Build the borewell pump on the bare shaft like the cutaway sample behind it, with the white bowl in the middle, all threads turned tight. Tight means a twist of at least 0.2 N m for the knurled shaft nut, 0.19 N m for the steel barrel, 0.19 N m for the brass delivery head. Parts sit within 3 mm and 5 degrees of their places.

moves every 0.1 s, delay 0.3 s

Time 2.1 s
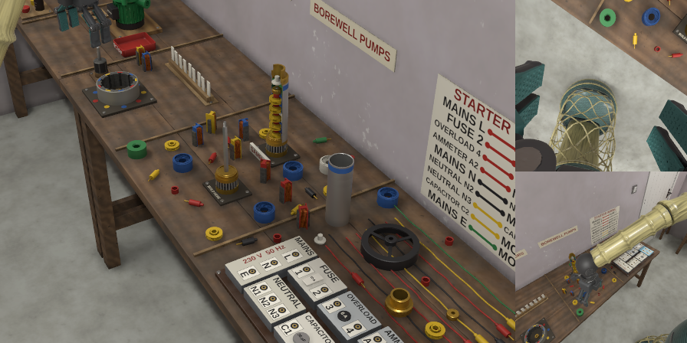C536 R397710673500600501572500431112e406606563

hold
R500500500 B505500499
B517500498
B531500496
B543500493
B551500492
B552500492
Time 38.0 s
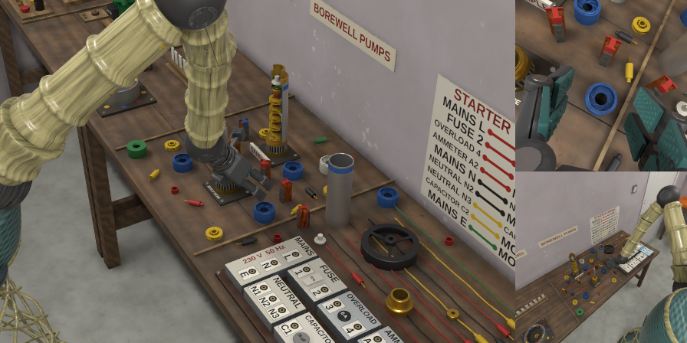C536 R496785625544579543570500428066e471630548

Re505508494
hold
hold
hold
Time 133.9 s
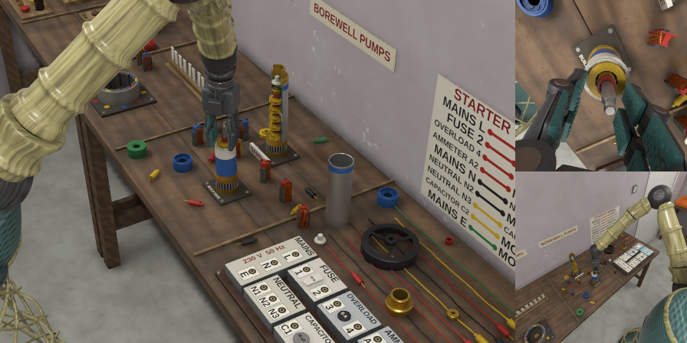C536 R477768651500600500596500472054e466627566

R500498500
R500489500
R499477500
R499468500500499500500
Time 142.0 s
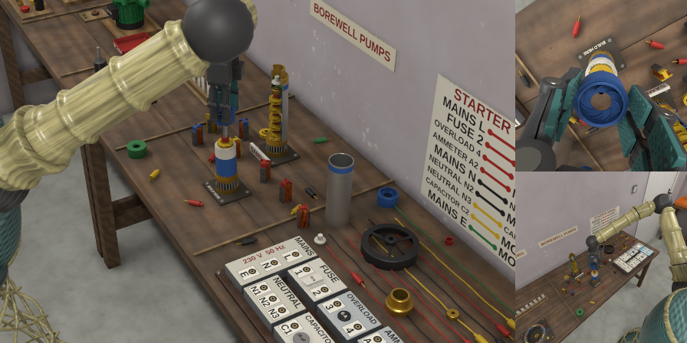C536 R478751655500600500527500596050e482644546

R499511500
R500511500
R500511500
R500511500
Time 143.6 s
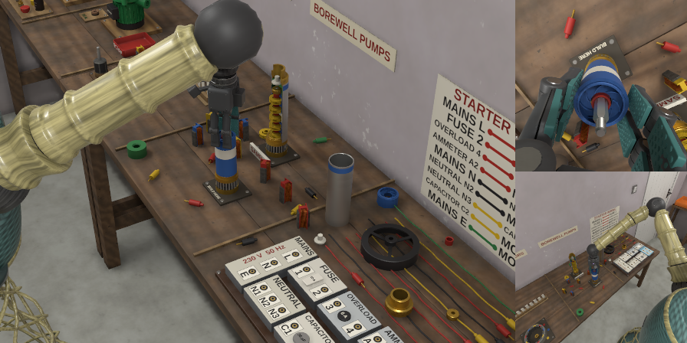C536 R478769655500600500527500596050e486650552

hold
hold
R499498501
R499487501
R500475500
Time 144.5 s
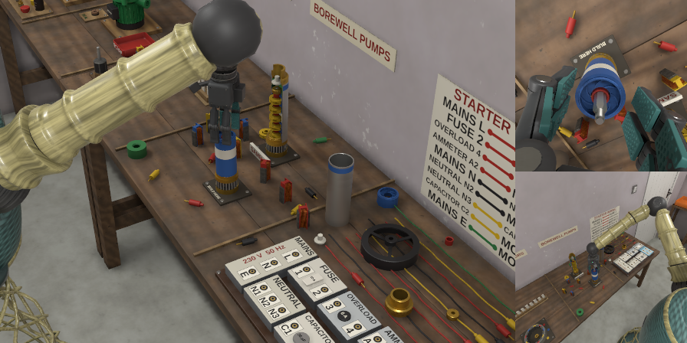C536 R478764655500600500528500596062e485648551

R499488511500512501500
R499491515500512501500
R498495518501512501500
R499497520501514501500
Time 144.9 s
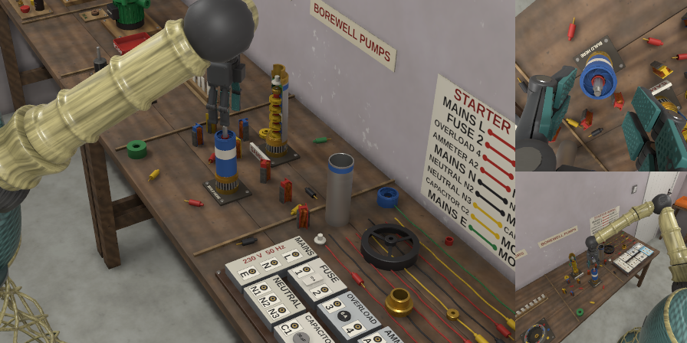C536 R478752656499600500536500593062e482644548

R499498522501516501500
R499498524501518501500e496497521
R498499524501519501500
R499499524502519501500
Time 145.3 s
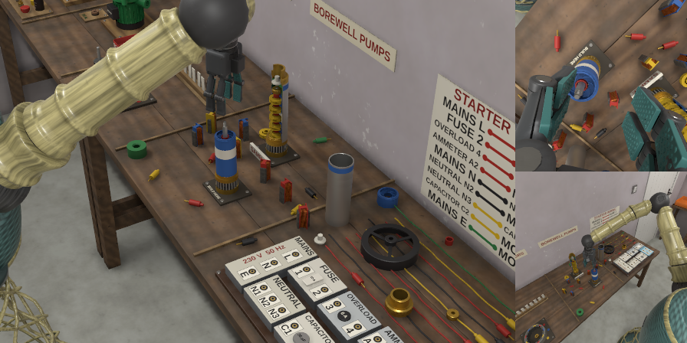C536 R478749664497600502554500584062e480641554

R499499523502518501500
R499498522502518501500
R500499521502518501500
R500499521502519501500
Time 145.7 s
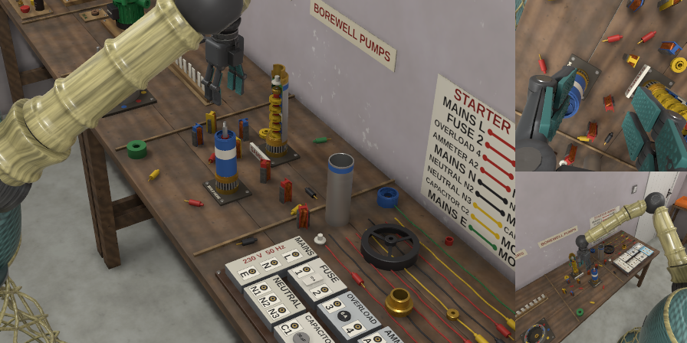C536 R478748674497600504575500566062e477639564

R500499521502519501500e492497518
R500499521502519500500e492497518
R501500520502518500500
R501501519502518500500
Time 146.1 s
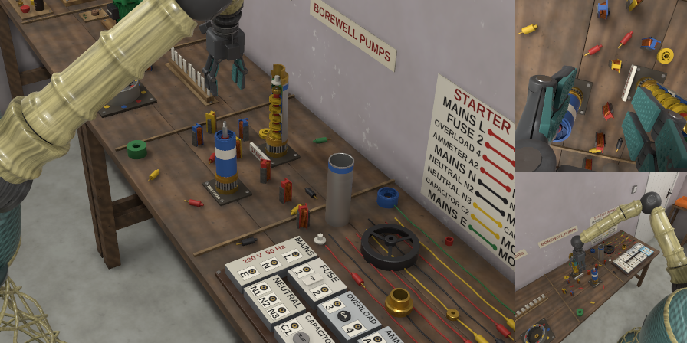C536 R478748683496600507589500546062e473637573

R502502519502519500500
R503502519502519500500
R504504518502518500500
R505506517502518500500
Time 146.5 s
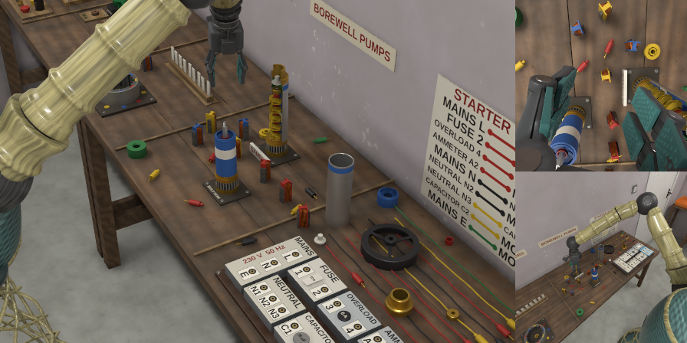C536 R479748693498599511599500515062e470635581

R505507516502518499500
R506508516502519499500e488499520
R507509515502519499500e489500520
R508511513502519499500e488500521
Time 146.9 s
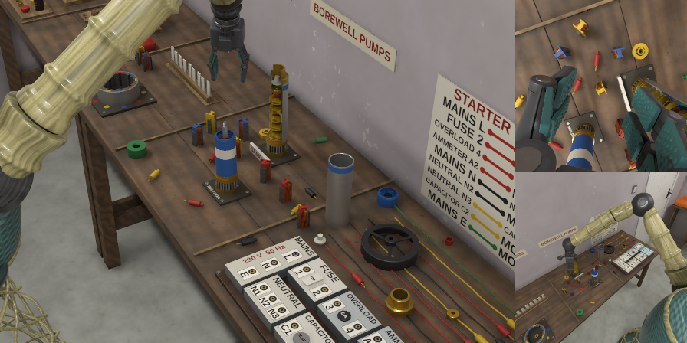C536 R480749700501599513600501490062e464634590

R508511512502518499500
R508512511502518499500
R509512510501518498500
R510513509501519498500
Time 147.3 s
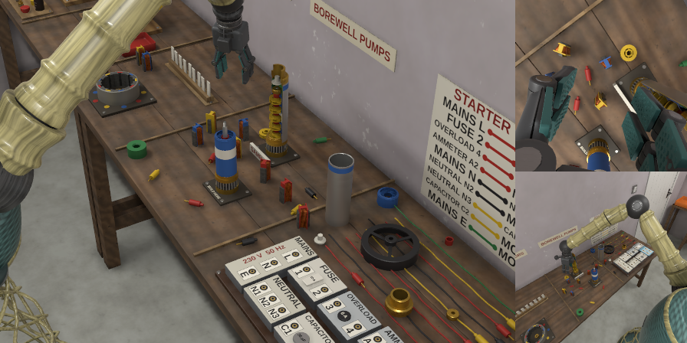C536 R484754707506599515591500459062e459634599

R510514508502519498500
R510515507502518498500
R511515506501518498500
R511516507501519498500
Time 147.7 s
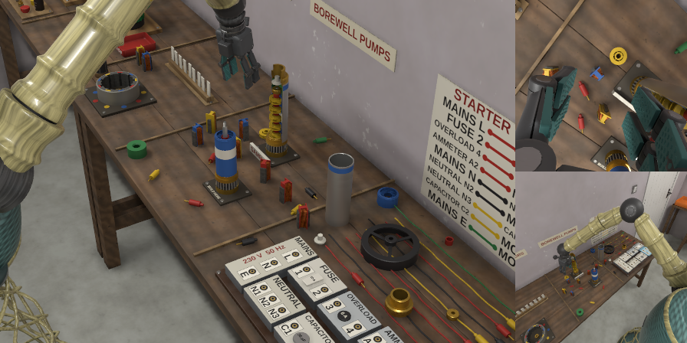C536 R488759712512598514576500435062e453635609

R511517507501519498500e488511522
R511517506501518498500
R511517505501518498500
R510518505500519498500
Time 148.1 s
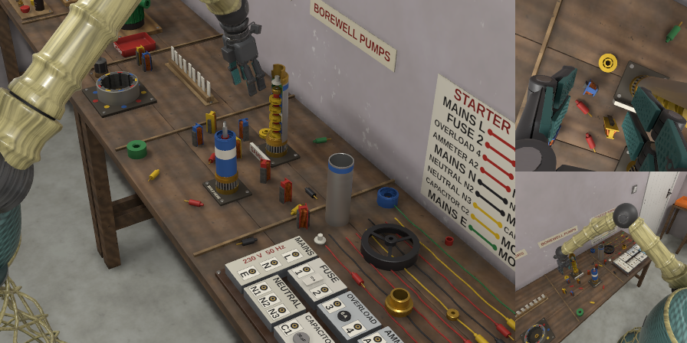C536 R493766715518598512554500416062e447637619

R510519506500519498500
R510521506500518498500
R510524504500516498500
R509526504500513498500
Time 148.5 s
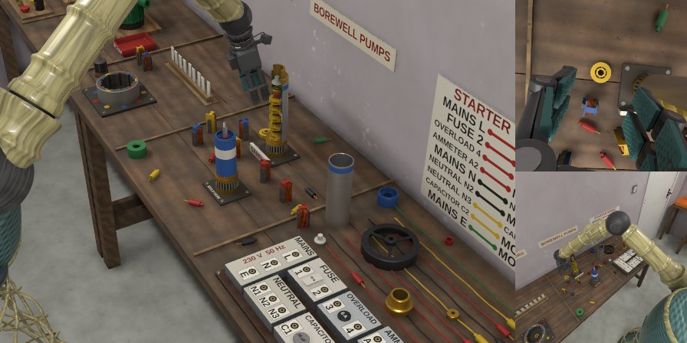C536 R498774717523597507528500404062e442644630

R509530504501508498500
R508533503
R507529500e509521507
R504519500
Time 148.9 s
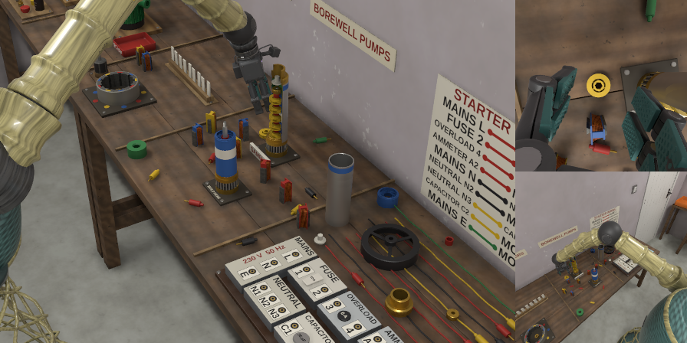C536 R503784719527596501504500400062e438654640

R501508500
hold
hold
hold
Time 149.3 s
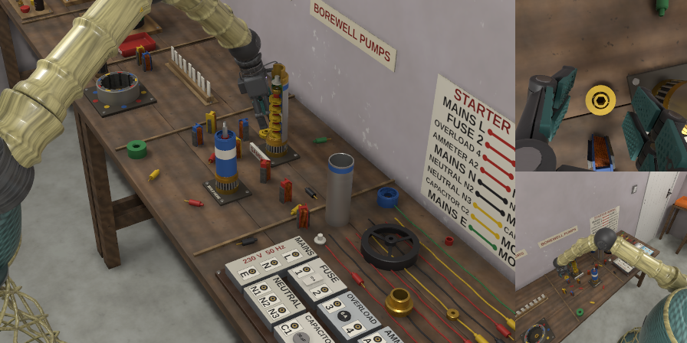C536 R506796720527596501501500400062e441663643

hold
hold
R500499500
R501499499
hold
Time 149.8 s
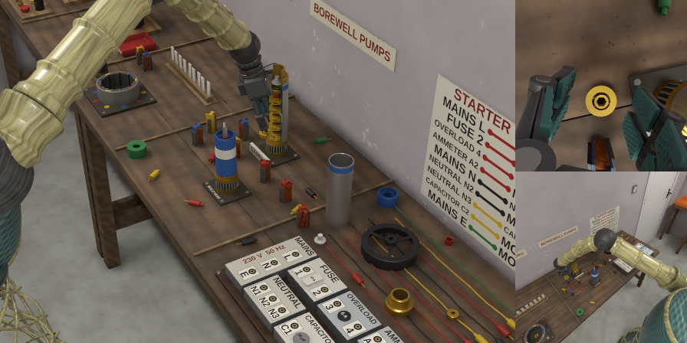C536 R506797720528596501502500400062e441663643

hold
hold
R502508498500500500488
R505517497
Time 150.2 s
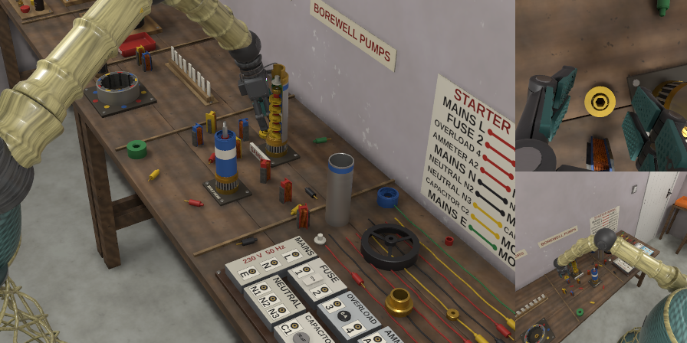C536 R506797720528596501502500400062e441663643

R506519497
R505514499
R502507500
hold
